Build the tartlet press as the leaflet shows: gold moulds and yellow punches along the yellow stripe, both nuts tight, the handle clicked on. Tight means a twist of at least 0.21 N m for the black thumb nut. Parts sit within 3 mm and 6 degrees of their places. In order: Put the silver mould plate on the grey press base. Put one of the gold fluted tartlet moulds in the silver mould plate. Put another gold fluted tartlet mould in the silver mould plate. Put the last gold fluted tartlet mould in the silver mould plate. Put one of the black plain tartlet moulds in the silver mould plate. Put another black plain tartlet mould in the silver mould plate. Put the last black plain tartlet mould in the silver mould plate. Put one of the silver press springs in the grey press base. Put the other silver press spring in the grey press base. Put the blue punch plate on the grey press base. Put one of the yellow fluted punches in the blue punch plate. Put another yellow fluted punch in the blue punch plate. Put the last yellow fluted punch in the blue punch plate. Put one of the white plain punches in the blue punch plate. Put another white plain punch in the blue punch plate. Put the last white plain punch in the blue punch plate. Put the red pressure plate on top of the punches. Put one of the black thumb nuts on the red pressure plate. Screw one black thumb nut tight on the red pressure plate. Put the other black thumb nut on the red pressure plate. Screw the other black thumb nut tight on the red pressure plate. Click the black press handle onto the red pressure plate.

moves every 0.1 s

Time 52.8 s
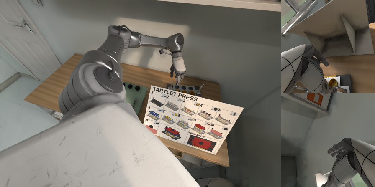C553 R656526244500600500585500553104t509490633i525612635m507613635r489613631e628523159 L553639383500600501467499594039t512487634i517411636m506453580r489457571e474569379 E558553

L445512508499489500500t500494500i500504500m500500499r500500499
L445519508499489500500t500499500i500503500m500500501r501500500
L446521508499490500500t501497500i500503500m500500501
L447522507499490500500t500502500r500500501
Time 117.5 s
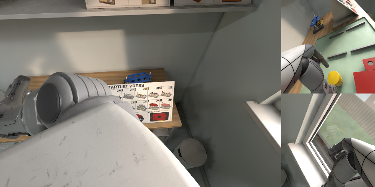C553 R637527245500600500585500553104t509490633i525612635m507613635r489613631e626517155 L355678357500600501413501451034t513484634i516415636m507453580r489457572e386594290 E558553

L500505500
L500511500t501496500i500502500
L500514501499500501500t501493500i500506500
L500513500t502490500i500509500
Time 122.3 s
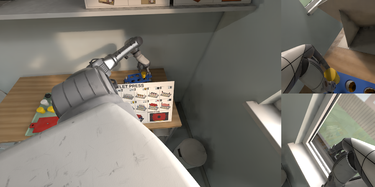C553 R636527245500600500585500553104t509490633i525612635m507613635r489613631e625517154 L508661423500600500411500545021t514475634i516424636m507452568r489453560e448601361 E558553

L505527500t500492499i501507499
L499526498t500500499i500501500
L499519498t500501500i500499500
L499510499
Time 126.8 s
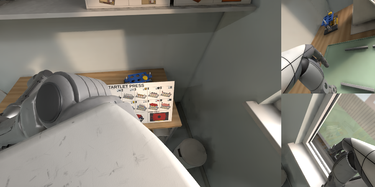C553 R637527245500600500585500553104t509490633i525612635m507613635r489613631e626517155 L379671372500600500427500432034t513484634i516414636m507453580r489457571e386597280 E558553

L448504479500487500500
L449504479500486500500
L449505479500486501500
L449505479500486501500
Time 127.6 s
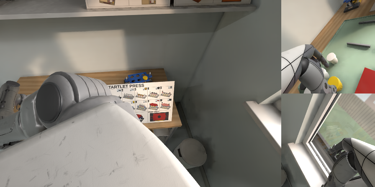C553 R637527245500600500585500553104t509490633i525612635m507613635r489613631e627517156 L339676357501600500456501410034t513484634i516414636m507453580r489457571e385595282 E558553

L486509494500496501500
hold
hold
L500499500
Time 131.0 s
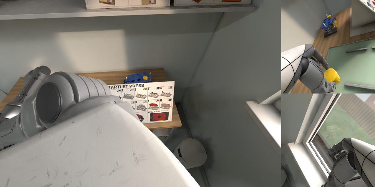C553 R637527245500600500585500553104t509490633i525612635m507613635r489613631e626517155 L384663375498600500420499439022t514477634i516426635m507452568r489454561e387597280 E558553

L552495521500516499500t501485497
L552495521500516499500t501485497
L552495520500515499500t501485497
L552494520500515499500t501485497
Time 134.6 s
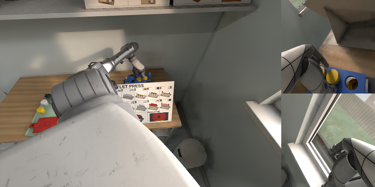C553 R636527245500600500585500553104t509490633i525612635m507613635r489613631e625517154 L497669420499600500414499551035t513484634i516414636m507453580r489457571e444604358 E558553

L477468490500491500500
L464473485500486499500
L456484483500483499500
L453495481499481499500
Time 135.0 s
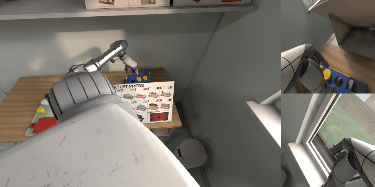C553 R636527245500600500585500553104t509490633i525612635m507613635r489613631e626517154 L484660415499600501406499535035t513484634i516414636m507453580r489457571e425602349 E558553

L453501481499480500500
L453504481499480500500
L453504482500481500500
L452504481500481500500
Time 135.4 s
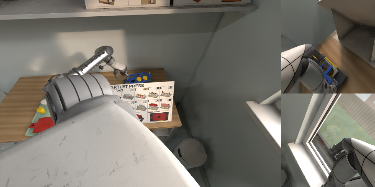C553 R636527245500600500585500553104t509490633i525612635m507613635r489613631e626517155 L463661407499600500400499503035t513484634i516414636m507453580r489457571e408603333 E558553

L453504481500481500500
L453504481500481500500
L453504481500481500500
L453504481500481500500
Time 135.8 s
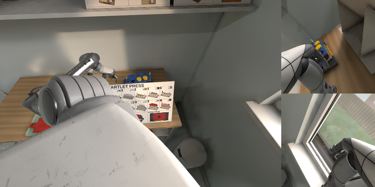C553 R636527245500600500585500553104t509490633i525612635m507613635r489613631e626517155 L443663400500600500403500475035t513484634i516414636m507453580r489457571e398603316 E558553

L453503482500481500500
L453503482500481500500e489503462
L453504482500481500500
L453504481500481501500
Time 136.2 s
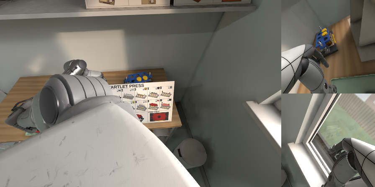C553 R637527245500600500585500553104t509490633i525612635m507613635r489613631e626517155 L423665393500600500414500449035t513484634i516414636m507453580r489457571e393604299 E558553

L453504481500481501500
L454504481500481500500
L454504482500481500500
L453504482500481501500
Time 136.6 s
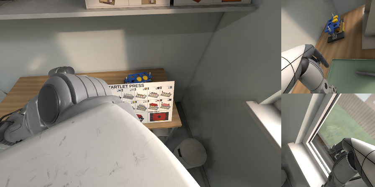C553 R637527245500600500585500553104t509490633i525612635m507613635r489613631e626517155 L404667386500600499431500427035t513484634i516414636m507453580r489457571e390603286 E558553

L454504482500481501500
L453503482501481501500
L454504482501481500500
L453504481500481500500
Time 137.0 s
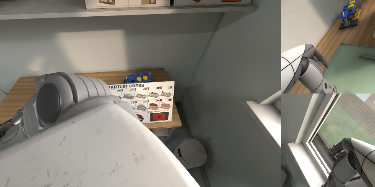C553 R637527245500600500585500553104t509490633i525612635m507613635r489613631e626517155 L384668379500600500454500411035t513484634i516414636m507453580r489457571e390603276 E558553

L453504482500481500500e504503484
L453504482500481501500
L454504482500481501500
L454504482500481501500
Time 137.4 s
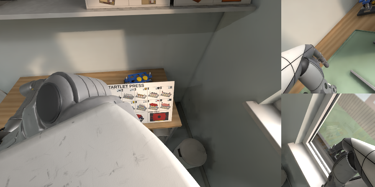C553 R637527245500600500585500553104t509490633i525612635m507613635r489613631e626517155 L367670372500600500477500403035t513484634i516414636m507453580r489457571e391603270 E558553

L453504482500481501500
L453504482500480501500
L453504482500480501500
L454504483500481501500
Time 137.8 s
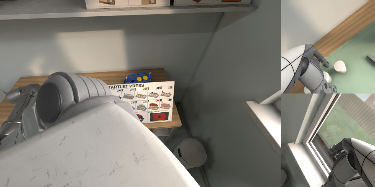C553 R637527245500600500585500553104t509490633i525612635m507613635r489613631e626517155 L347672365501600499506499400035t513484634i516414636m507453580r489457571e391603268 E558553

L454504483500481501500
L453504483500481501500
L453504483500481501500
L458507485500483501500
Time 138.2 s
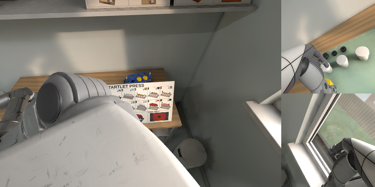C553 R637527245500600500585500553104t509490633i525612635m507613635r489613631e626517155 L325674357501600500536499407035t513484634i516414636m507453580r489457571e391603271 E558553

L467511488500486501500
L480511492500491501500
L492506497
L498501500
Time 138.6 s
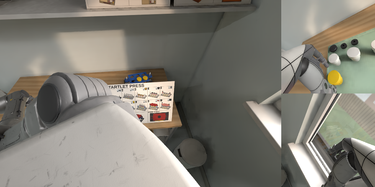C553 R637527245500600500585500553104t509490633i525612635m507613635r489613631e627517155 L318678354501600500546500411035t513484634i516414636m507453580r489457571e391603276 E558553

hold
hold
L501505500
L501511501i500502500
L501514501t501497500i500505500
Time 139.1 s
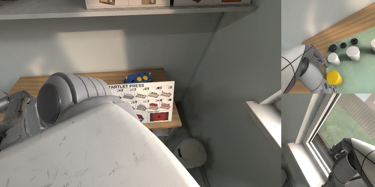C553 R637527245500600500585500553104t509490633i525612635m507613635r489613631e626517156 L318680355500600500545500411034t513484634i516415636m507453580r489457571e391604278 E558553

L501513500t501493500i500508500
L500507499t502491500i500510500
L500502499500500501500t502491500i500505500
Lt500497501
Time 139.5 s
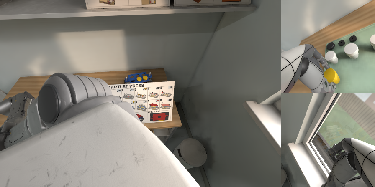C553 R637527245500600500585500553104t509490633i525612635m507613635r489613631e627517155 L318684355500600500545500411023t514477634i516423636m507453580r489457571e392605279 E558553

Lt500498500i501506499m500500499
L500497500t500494498i502512497m500500496r500500497
L502486501500501500500t501489497i502515496
L507473502500503500500t501487497i501512497m500500497r500500497e498496484
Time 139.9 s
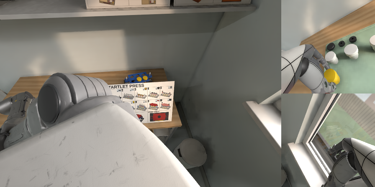C553 R637527245500600500585500553104t509490633i525612635m507613635r489613631e626517155 L318683355500600500545500411022t514478634i517426635m507452577r489457569e391604278 E558553

L520467506500509500500t501484497i501513497m500500497r500500497
L534469511500515499500t501485497m500500497r500500497
L542476514500518499500t501485497m500500497r500500497
L544484516500520499500t501486497m500500497r500499497
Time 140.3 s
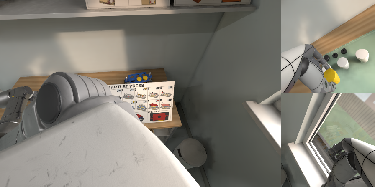C553 R637527245500600500585500553104t509490633i525612635m507613635r489613631e626517156 L331670360499600500528500404021t514477634i517426635m507452573r489457565e391602269 E558553

L545491517500520499500t501486497m500500497r500499497
L545494517500520499500t501486497m500500497
L544495517500520499500t501486497m500500497r500499498
L544494517500520499500t501486497m500499498
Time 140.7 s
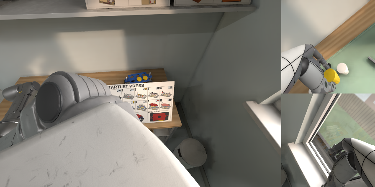C553 R637527245500600500585500553104t509490633i525612635m507613635r489613631e626517155 L349667366498600499500499400021t514476634i517426635m507452569r489455562e390601267 E558553

L545494516500520498500t501486497r499499499
L545494516500520498500t501486497m500499499r499499499
L545494516500520499500t501486497e498501511
L544494517500520499500t501486497
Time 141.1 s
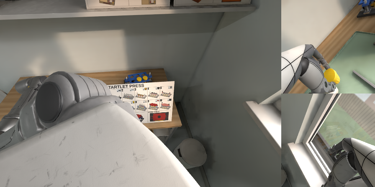C553 R637527245500600500585500553104t509490633i525612635m507613635r489613631e626517156 L368664373499600499472499404022t514476634i517426635m507451568r488454560e389600270 E558553

L544494517500520499500t501486497
L545494517500520499500t501486497
L545494517500520499500t501486497
L545495516500520499500t501486497
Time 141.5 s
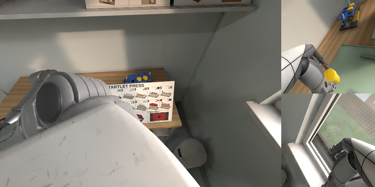C553 R637527245500600500585500553104t509490633i525612635m507613635r489613631e626517155 L387662380499600500446499416022t514476634i517426635m507451567r488454560e388600276 E558553

L544494516500520499500t501486497
L544493516500520499500t501486497
L544493516500520499500t501486497
L544494516500519499500t501486497
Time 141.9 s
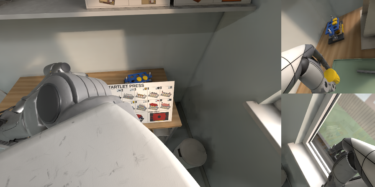C553 R637527245500600500585500553104t509490633i525612635m507613635r489613631e626517155 L406660387499600500424499435022t514476634i517426635m507451567r488454560e388599287 E558553

L543494516500519499500t501486497
L544493516500520499500t501486497
L544493515500520499500t501486497
L543493515500519500500t501486497
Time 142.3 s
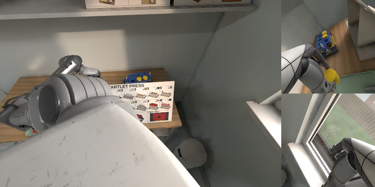C553 R637527245500600500585500553104t509490633i525612635m507613635r489613631e626517155 L424658394499600500408499460022t514476634i517426635m507451567r488454560e390598301 E558553

L543494515500519500500t501486497
L544493516500519499500t501486497
L544493516500519499500t501486497
L544493516500520500500t501486497
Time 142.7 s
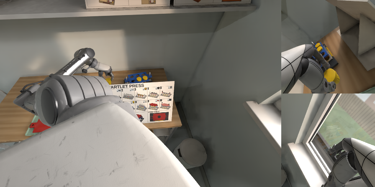C553 R637527245500600500585500553104t509490633i525612635m507613635r489613631e626517155 L443656401500600500401500487022t514476634i517426635m507451567r488454560e395598318 E558553

L544493515500520500500t501486497
L543493515500519499500t501486497
L543493515500519499500t501486497
L543494515500519500500t501486497
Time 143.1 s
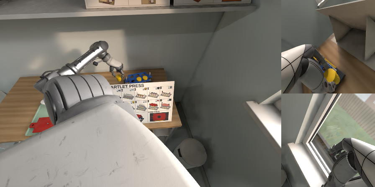C553 R636527245500600500585500553104t509490633i525612635m507613635r489613631e626517155 L459654407500600500401500512022t514476634i517426635m507451567r488454560e406597335 E558553

L544496515501519500500t501486497
L544501515501519500500t501486497
L541512514500518500500t501486497
L535523512500515500500t501486497
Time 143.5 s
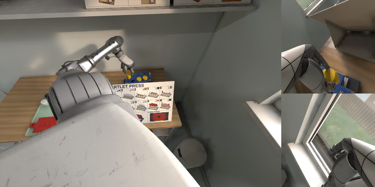C553 R636527245500600500585500553104t509490633i525612635m507613635r489613631e626517155 L478654414500600500408500540022t514476634i517426635m507451567r488454560e422597351 E558553

L521529507501509500500t501486497
L508530501501504500500t501489498i501510498
L500527498t500496499i500504499
L499523498t500501500i500499500
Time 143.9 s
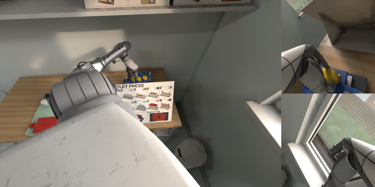C553 R636527245500600500585500553104t509490633i525612635m507613635r489613631e625517154 L485668417500600500414500550022t514476634i516425635m507451567r488454560e432601354 E558553

L499514499
L500506499t500501500
Lt500501500i500499500
Lt499503500i500498500
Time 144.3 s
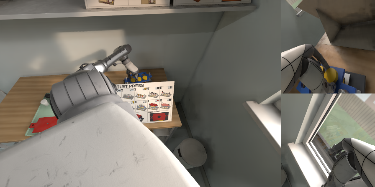C553 R636527245500600500585500553104t509490633i525612635m507613635r489613631e626517155 L485673417500600500414500550025t514478634i516423635m507451567r488454560e434603354 E558553

Lt499506500i500492500m500501504r500501503
Lm500502507r501502506
Li500495500m500502508r501503507
Lm499500507r500501506
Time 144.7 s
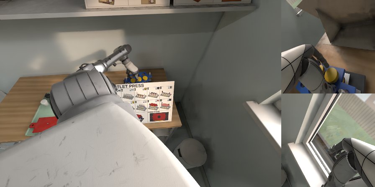C553 R636527245500600500585500553104t509490633i525612635m507613635r489613631e626517155 L485673417500600500413500550033t513484634i516415635m507453574r489456566e434603354 E558553

L500498498i500499500m499500505r500500505
Lm500500503
Lm500500502r500500502
hold
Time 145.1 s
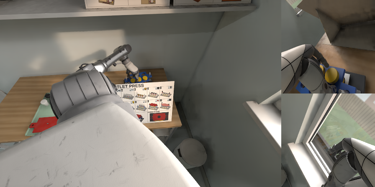C553 R636527245500600500585500553104t509490633i525612635m507613635r489613631e626517154 L485672417500600500413499550034t513484634i516415635m507453579r489456571e434603354 E558553

hold
hold
hold
hold
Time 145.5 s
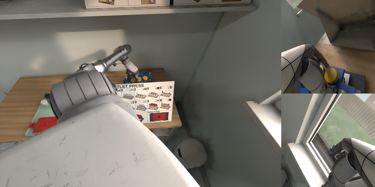C553 R636527245500600500585500553104t509490633i525612635m507613635r489613631e626517154 L485672417500600500413500550034t513484634i516415635m506453580r489456571e434603354 E558553

hold
hold
hold
hold
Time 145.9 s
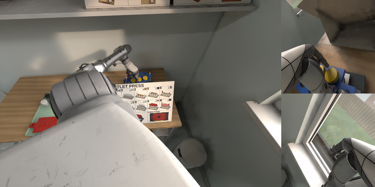C553 R636527245500600500585500553104t509490633i525612635m507613635r489613631e626517155 L485672417500600500413500550034t513484634i516415635m506453580r489456571e434603354 E558553

hold
hold
hold
hold
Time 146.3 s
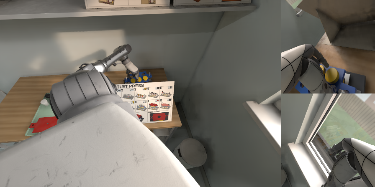C553 R636527245500600500585500553104t509490633i525612635m507613635r489613631e626517155 L485672417500600500413500550034t513484634i516415635m506453580r489456571e434603354 E558553

hold
hold
hold
hold
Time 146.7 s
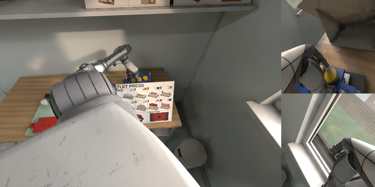C553 R636527245500600500585500553104t509490633i525612635m507613635r489613631e626517155 L485672417500600500413500550034t513484634i516415635m506453580r489456571e434603354 E558553

hold
hold
hold
hold
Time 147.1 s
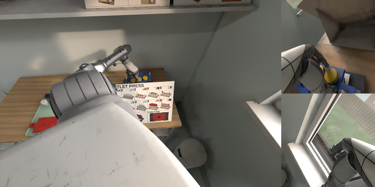C553 R636527245500600500585500553104t509490633i525612635m507613635r489613631e626517155 L485672417500600500413500550034t513484634i516415635m506453580r489456571e434603354 E558553

hold
hold
hold
hold
